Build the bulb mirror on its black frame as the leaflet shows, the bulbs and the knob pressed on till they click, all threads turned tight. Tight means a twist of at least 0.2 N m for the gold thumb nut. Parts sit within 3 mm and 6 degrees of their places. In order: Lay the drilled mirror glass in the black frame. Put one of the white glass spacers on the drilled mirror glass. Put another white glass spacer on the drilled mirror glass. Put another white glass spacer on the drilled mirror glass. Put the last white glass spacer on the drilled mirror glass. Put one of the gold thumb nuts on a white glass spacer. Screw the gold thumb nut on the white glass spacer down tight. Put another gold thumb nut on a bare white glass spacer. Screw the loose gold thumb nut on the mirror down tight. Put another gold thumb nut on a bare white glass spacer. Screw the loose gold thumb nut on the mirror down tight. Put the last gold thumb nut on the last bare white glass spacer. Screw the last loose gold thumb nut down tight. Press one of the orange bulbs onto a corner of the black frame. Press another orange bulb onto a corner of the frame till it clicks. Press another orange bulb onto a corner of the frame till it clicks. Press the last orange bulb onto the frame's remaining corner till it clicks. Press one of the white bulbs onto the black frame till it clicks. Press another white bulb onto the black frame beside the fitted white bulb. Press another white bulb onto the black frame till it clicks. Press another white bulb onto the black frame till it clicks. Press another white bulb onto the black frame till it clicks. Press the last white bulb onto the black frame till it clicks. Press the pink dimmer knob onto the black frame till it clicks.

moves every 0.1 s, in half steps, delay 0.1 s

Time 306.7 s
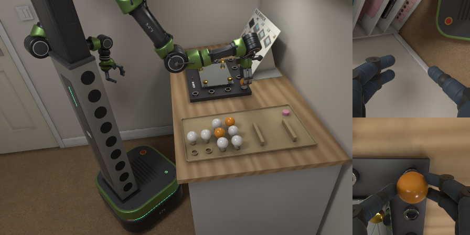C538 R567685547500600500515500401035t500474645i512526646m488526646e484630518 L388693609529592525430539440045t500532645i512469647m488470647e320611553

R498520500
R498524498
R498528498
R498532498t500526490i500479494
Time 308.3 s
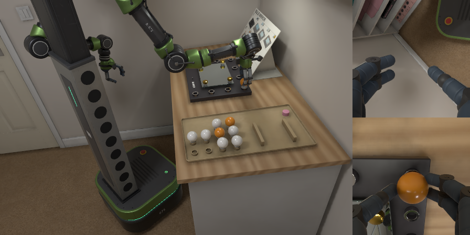C538 R567685547500600499515499401035t500474644i512527646m488526646e484630518 L388693609529592525430539440045t500532645i512469647m488470647e320611553

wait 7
Rt500525491
Rt500512497i500490498m500490498
Rt500499500i500500501m500500501
Rt500499500i500502500m500502500
R498500500t500498500i500503500m500503500
Rt500497499i500504499m500504499
Rt500494500i500505500m500506500
Rt500493501
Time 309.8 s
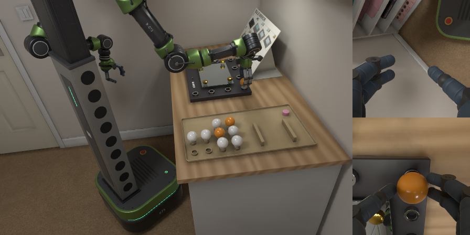C538 R567685547500600499515499401042t500471644i512530646m488529647e484630518 L388693609529592525430539440045t500532645i512469647m488470647e320611553

Rt500496501
hold
Ri500501500
R498482498
R498456498502498500500i500499500m500499500
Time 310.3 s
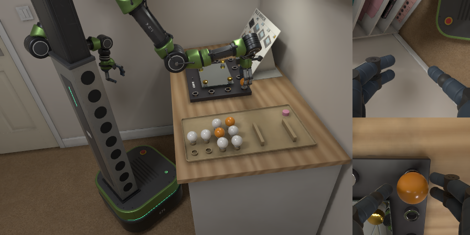C538 R567685547500600499515499401052t500465645i512534646m488534647e484630518 L388693609529592526430539440045t500532645i512469647m488470647e320611553

R504436496502496498500t500503500i500498500m500498500
R511430491502492498500t500509499i500493499m500493499
R536444480500480496500t500504500i500497500m500497500
R569466465500464496500t500499500i500501500m500501500
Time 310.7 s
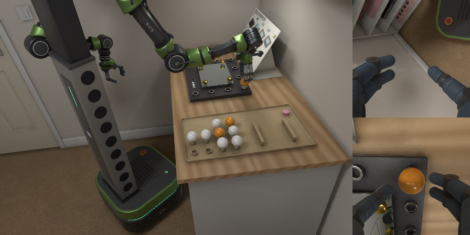C538 R567678547501600500517500401047t500468645i512532646m488532647e485630518 L388693609529592526430539440045t500532645i512469647m488470647e320611553

R601484449499446490500t500496501
R626494434498432484500m500502500
R632496421495420476500
R627496412493414473500
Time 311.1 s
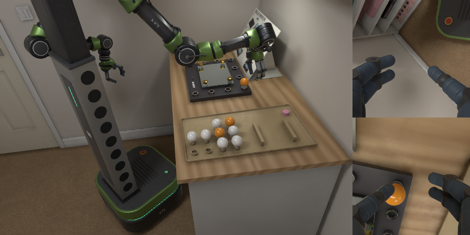C538 R584674538507600501545498411048t500467646i512532646m488532647e504617516 L388693609529592525430539440045t500532645i512469647m488470647e320611553

R608494400489410471500
R587494388483406472500
R558496387480410478500
R533496394478420484500
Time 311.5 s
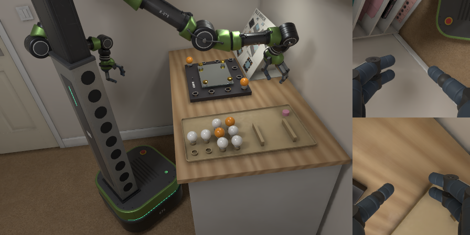C538 R601674525520598501576485437048t500467646i512532646m488532647e517605513 L388693609529592526430539440045t500532645i512469647m488470647e320611553

R513498412479434488500
R499498430480448486500
R487498437480454480500
R475498434477452474500
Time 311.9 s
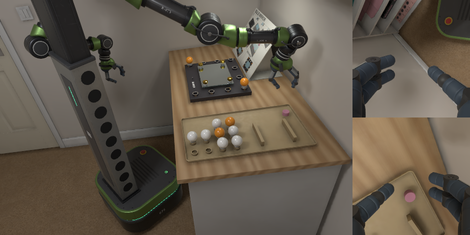C538 R605674508529596500593472476048t500467646i512532646m488532647e519602508 L388693609529592526430539440045t500532645i512469647m488470647e320611553

R460498428473448475500
R448498423467446477500
R423498418462440486500
R396498413457432497500
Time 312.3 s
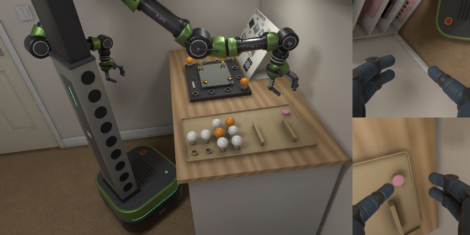C538 R600674497542591497591458507048t500467646i512532646m488532647e504618507 L388693609529592526430539440045t500532645i512469647m488470647e320611553

R368498414454426505500
R347498422455424515500
R339498439460428522500
R338498453467434528500
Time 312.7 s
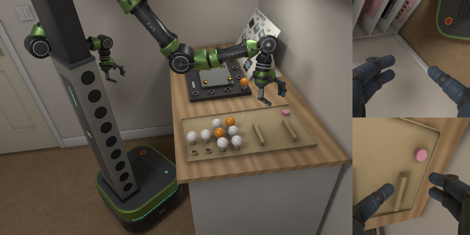C538 R580674484542590493579467551048t500467646i512532646m488532647e483631508 L388693609529592526430539440045t500532645i512469647m488470647e320611553

R358498469477446531500
R385498480485458530500
R412498487491468525500
R431500491494474523500
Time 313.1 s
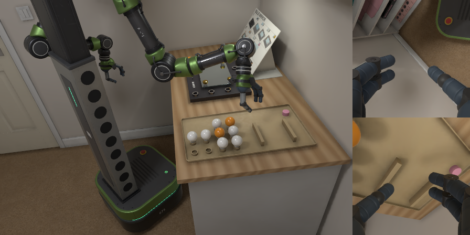C538 R559674479530595492564485575048t500467646i512532646m488532647e469636509 L388693609529592526430539440045t500532645i512469647m488470647e320611553

R441500492496478519500
R445500492498480518500
R449498493500482518500
R451498493502482520500
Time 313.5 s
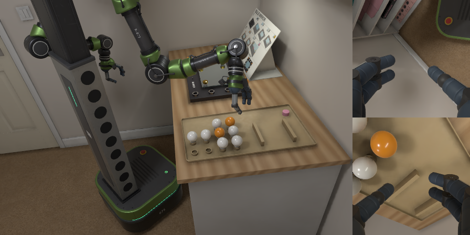C538 R549674477521598494556493583048t500467646i512532646m488532647e464637509 L388693609529592526430539440045t500532645i512469647m488470647e320611553

R455500495504484522500
R457506495504484522500
R461520494507484523500
R467538495507486523500
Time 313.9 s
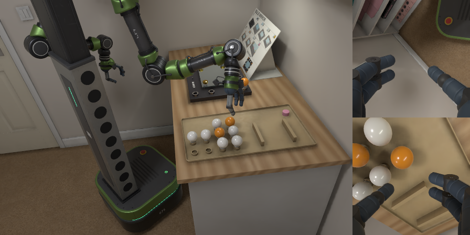C538 R543674476512599497549497587048t500467646i512532646m488532647e462638509 L388693609529592526430539440045t500532645i512469647m488470647e320611553

R475540497506490519500
R486528499
hold
hold
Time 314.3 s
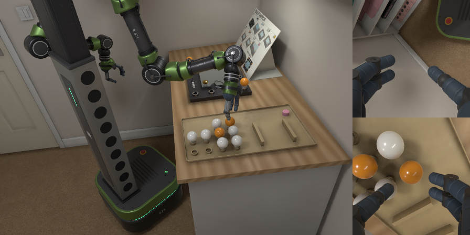C538 R538680476501600501544499590048t500467646i512532646m488532647e462638509 L388693609529592526430539440045t500532645i512469647m488470647e320611553

hold
hold
R496524502
R494546503
R494560503498500502500
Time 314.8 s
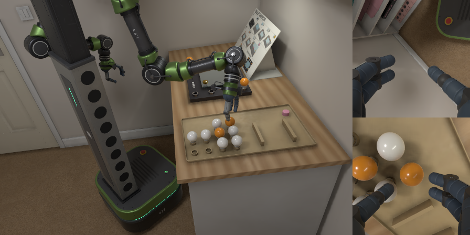C538 R538682476500600501544499590048t500467646i512532646m488532647e462638509 L388693609529592526430539440045t500532645i512469647m488470647e320611553

R494556503
R498538500
R498522500
hold
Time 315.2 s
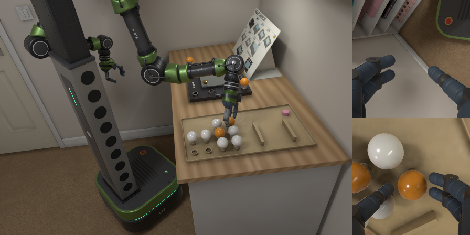C538 R537690476499600500544500590048t500467646i512532646m488532647e461638509 L388693609529592526430539440045t500532645i512469647m488470647e320611553

Rt500505500i500496500m500496500
Ri500495500m500495500
Rt500505500
Rt500506500i500495500m500495500
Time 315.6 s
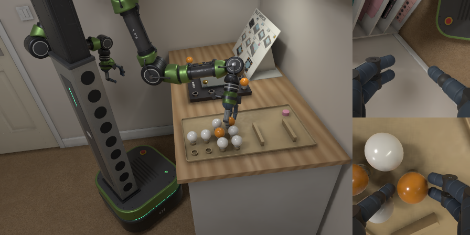C538 R537691476499600500544500590043t500470646i512530646m488530647e461638509 L388693609529592526430539440045t500532645i512469647m488470647e320611553

Rt500501500i500496500m500499500
Ri500495500
Rt500504499i500499500m500497500
Rt500508498i500497499m500495499
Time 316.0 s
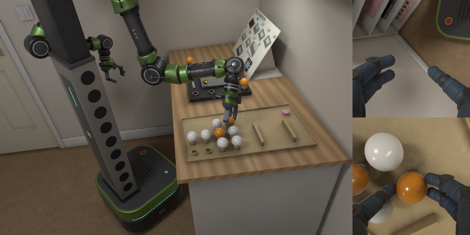C538 R537691476499600500544500590039t500471646i512526647m488528647e461638509 L388693609529592526430539440045t500532645i512469647m488470647e320611553

Rt500509498m500495499
Ri500495499m500494499
hold
Rm500493498
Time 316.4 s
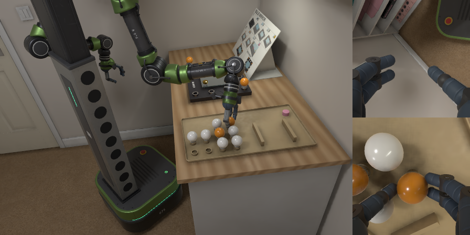C538 R537691476499600500544500590037t500473646i512527647m488528647e461638509 L388693609529592526430539440045t500532645i512469647m488470647e320611553

hold
hold
R498470500t500506499i500496499m500494499
R496440504t500505499m500495499
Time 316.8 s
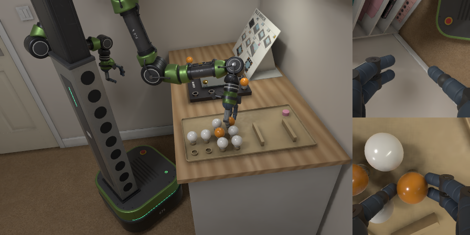C538 R537690476499600500544500590037t500473646i512527647m488528647e461638509 L388693609529592526430539440045t500532645i512469647m488470647e320611553

R490416519500490498500
R478410543500478500500t500505499i500497499
R460424577502458500500
R445442608500440500500i500496499
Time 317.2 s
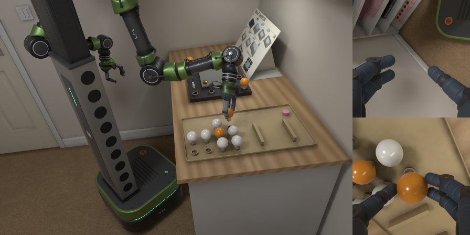C538 R536679479500600500538500593038t500473646i512527647m488528647e459638510 L388693609529592526430539440045t500532645i512469647m488470647e320611553

R432466632500428500500
R425482645500420500500
R421492649502416500500
R420496653502414502500
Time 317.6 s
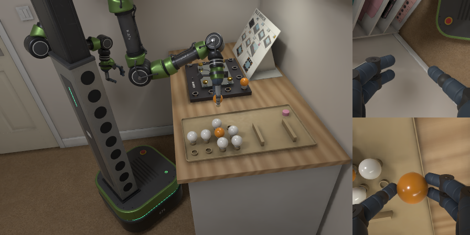C538 R524673503500600499494501600038t500473646i512527646m488528647e440639512 L388693610529592526430539440045t500532645i512469647m488470647e320611553

R420498653502412502500
R420500653502412502500
R421502649502416502500
R427504641504420500500
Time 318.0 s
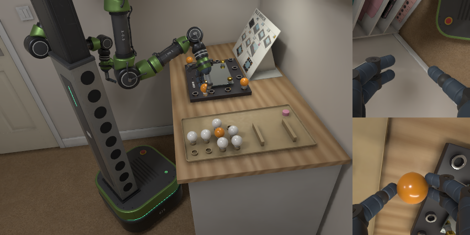C538 R513673524500600499455501589038t500473646i512527646m488528647e430638507 L388693609529592526430539440045t500532645i512469647m488470647e320611553

R440512615504434500500
R455522585504452502500
R471520551502472502500
R487514528502486502500
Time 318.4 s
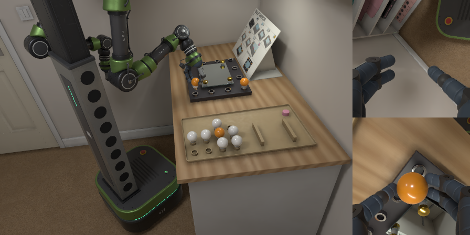C538 R504675542500600499426501568038t500473646i512527646m488528647e428637498 L388693609530592526430539440045t500532645i512469647m488470647e320611553

hold
hold
hold
hold
hold
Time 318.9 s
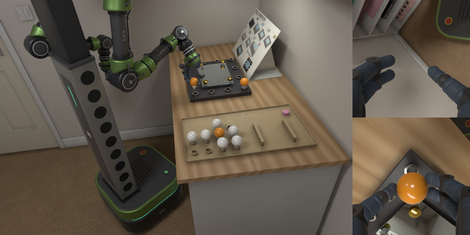C538 R503676543500600500425500566038t500473646i512527646m488528647e428637498 L388693609530592526430539440045t500532645i512469647m488470647e320611553

hold
hold
R502502502
hold
hold
R500500500
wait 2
R500518498
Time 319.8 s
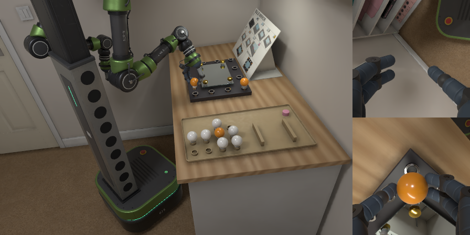C538 R503676543500600500425500566038t500473646i512527646m488528647e428637498 L388693609530592526430539440045t500532645i512469647m488470647e320611553

R500536498
R500544498
R498538498
R498524500502500498500
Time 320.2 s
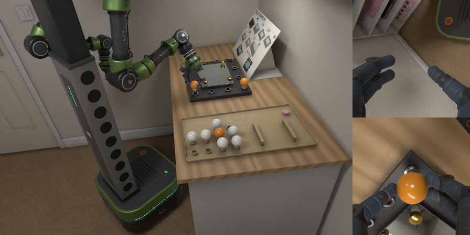C538 R503682543500600500425500566038t500473646i512527646m488528647e427637497 L388693609530592526430539440045t500532645i512469647m488470647e320611553

hold
R500504500
hold
hold
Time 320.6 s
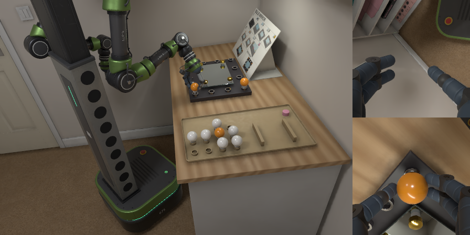C538 R503683543500600500425500566038t500473646i512527646m488528647e427636497 L388693609530592526430539440045t500532645i512469647m488470647e320611553

Rt500508498i500494499m500493499
R500504500t500516495i500487497m500486497
R500508500t500526490i500480494m500479494
R500514500t500528488i500478492m500477492
R500516500t500525490i500480493m500478493
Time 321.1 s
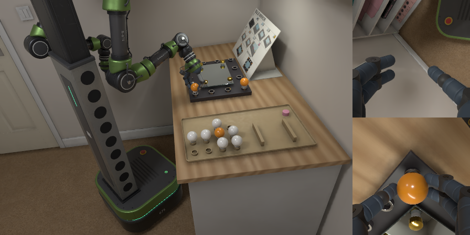C538 R503684543500600501425500566035t500475645i512526646m488528647e427636497 L388693609530592526430539440045t500532645i512469647m488470647e320611553

R500516500t500519494i500485496m500482495
R500516500t500518494
R500516500t500520493i500483495m500481494
R500520500t500523491i500481494m500479493
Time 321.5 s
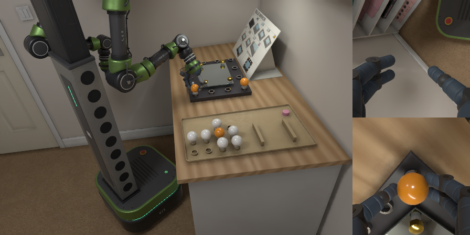C538 R503685543501600501425500566035t500475645i512526646m488528647e427636496 L388693609530592526430539440045t500532645i512469647m488470647e320611553

R500526500t500525490i500480493m500477492
R500530500t500527489i500479494m500478493
R500532500
R502500500
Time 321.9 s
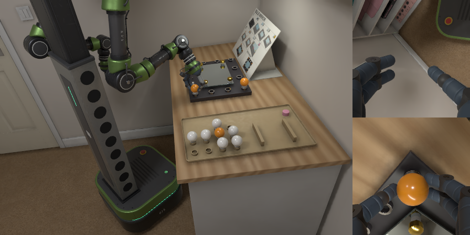C538 R503686543501600501425500566034t500475644i512526645m488527646e427636496 L387693609530592526430539440045t500532645i512469647m488470647e320611553

hold
hold
hold
hold
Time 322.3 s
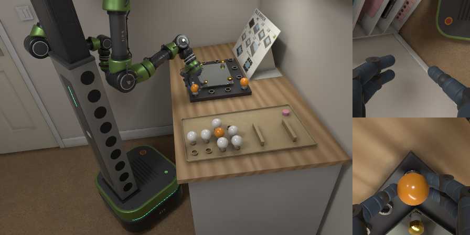C538 R503686543500600501425500566035t500475644i512526646m488528646e427636497 L388693609530592526430539440045t500532645i512469647m488470647e320611553

hold
R500500500
hold
hold
hold
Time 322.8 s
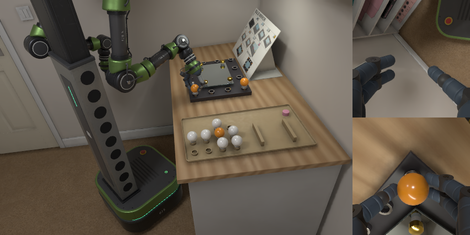C538 R503686543500600501425500566035t500475644i512526646m488528646e427636497 L388693609530592526430539440045t500532645i512469647m488470647e320611553

R500500500500500500500t500519494i500485496m500483496
Rt500506499i500495499m500495499
Rt500499500i500501500m500501500
Rt500498500i500502500m500502500
Rt500497500i500503500m500503500
Rt500496500i500505500m500504500
Rt500493500i500507500m500505500
Rt500494501i500505500m500503500
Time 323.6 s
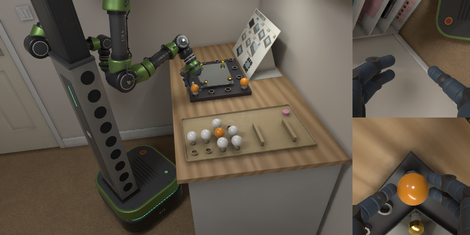C538 R503686543500600501425500566046t500469644i512532646m488533646e426636497 L388693609530592526430539440045t500532645i512469647m488470647e320611553

hold
hold
R500494500
R500468500
R502442500
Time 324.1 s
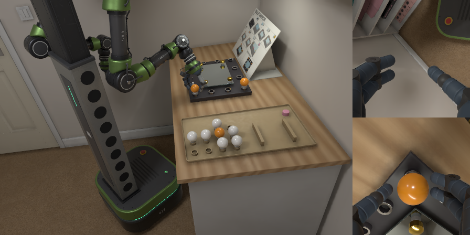C538 R503685543500600501425500566052t500465645i512534646m488534646e427636497 L388693609530592526430539440045t500532645i512469647m488470647e320611553

R512430497t500507499i500495500m500495500
R529436491t500501500i500499500m500499500
R566458477t500509498i500493499m500493499
R603478463498502500500t500498500i500501500m500501500
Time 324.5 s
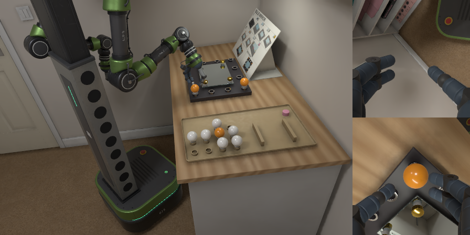C538 R507675542500600501425499566046t500469645i512532646m488531646e429637500 L388693609530592526430539440045t500532645i512469647m488470647e320611553

R633492446498504500500i500501500m500501500
R651496428
R653498407t500498501
R645498386498504498500
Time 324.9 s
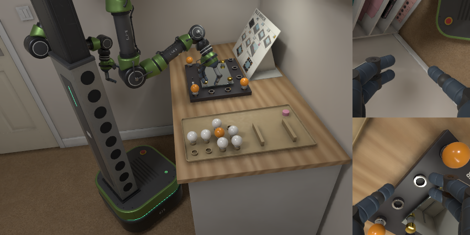C538 R526674534499600501426499567048t500467645i512532646m488532646e436639508 L388693610530592525430539440045t500532645i512469647m488470647e320611553

R622498364
R598498347498504498500
R567498332498504498500
R535500321498506498500
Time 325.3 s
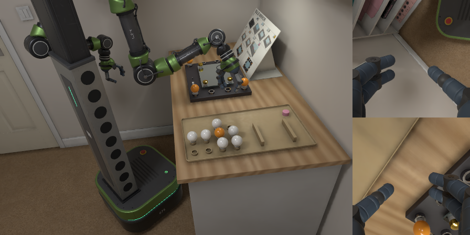C538 R545674514499600501427499568048t500467646i512532646m488532646e449639513 L388693609530592525430539440045t500532645i512469647m488470647e320611553

R501500317
R469500320498504498500
R434498332498504498500
R407498345498504498500
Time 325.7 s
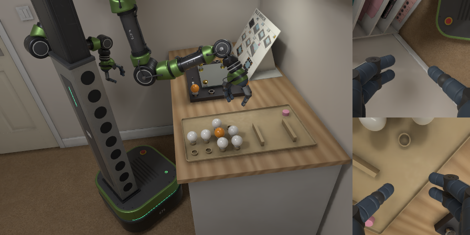C538 R546674485499600501428499570048t500467646i512532646m488532646e452639512 L388693609529592525430539440045t500532645i512469647m488470647e320611553

R389502365498504498500
R389508387498504498500
R413526421
R441540452
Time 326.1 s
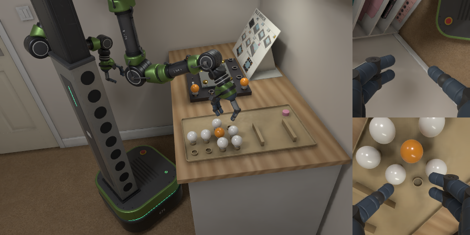C538 R528675463500600500430500571048t500467646i512532646m488532646e441639514 L388693609530592526430539440045t500532645i512469647m488470647e320611553

R469536475
hold
hold
hold
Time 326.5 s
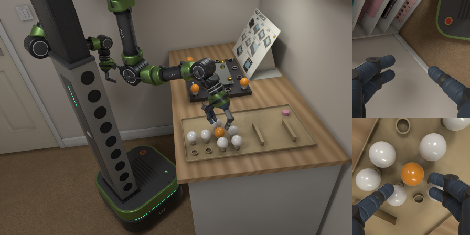C538 R525679460500600500430500572048t500467646i512532646m488532646e439639516 L388693609530592526430539440045t500532645i512469647m488470647e320611553

hold
R498504502t500501500
R498524502500502502500t500503499i500499500m500499500
R498548500t500506499i500496500m500496500
R498560500t500502500i500499500m500499500
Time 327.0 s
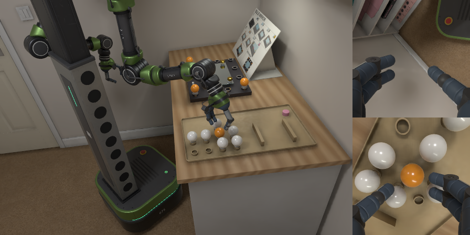C538 R524680460500600500430500572048t500468645i512532646m488532646e439639516 L388693609530592526430539440045t500532645i512469647m488470647e320611553

R498560500t500499500
R498542500
Rt500498500
hold
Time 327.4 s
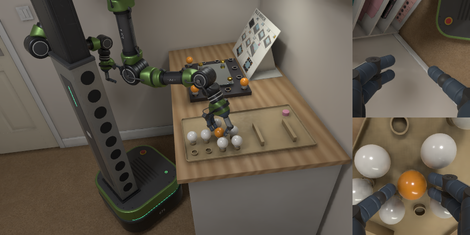C538 R524689460499600500431499572045t500469645i512531646m488531646e438639516 L388693609530592526430539440045t500532645i512469647m488470647e320611553

Rt500504500i500496500m500497500
Rm500496500
Rt500504500i500496500
Rt500501500i500496500m500496500
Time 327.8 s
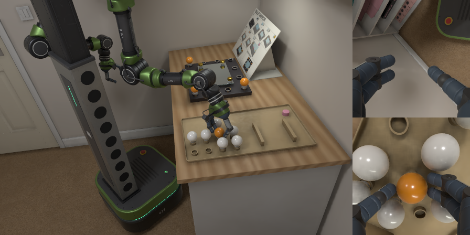C538 R524691460499600500431500572041t500471645i512529646m488529646e438639516 L388693609530592526430539440045t500532645i512469647m488470647e320611553

Rt500499500i500496500m500501500
Ri500496500
Rt500502500i500501500m500499500
Rt500506499i500499500m500496500
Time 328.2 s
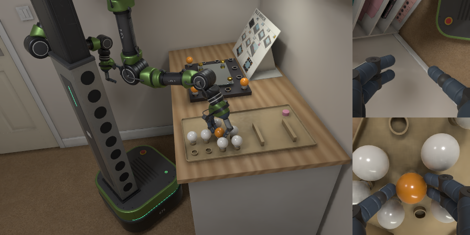C538 R524691460499600500431500572040t500470645i512525646m488529646e438639516 L388693609530592526430539440045t500532645i512469647m488470647e320611553

Rt500509498i500496499m500493499
hold
Rt500505499
Ri500495499
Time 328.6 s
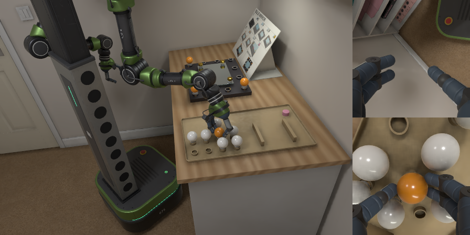C538 R524691460499600500431500572037t500473645i512526646m488528647e438639516 L388693609530592526430539440045t500532645i512469647m488470647e320611553

hold
hold
R500470502i500496499m500495499
R500438504t500504499i500497499m500496499
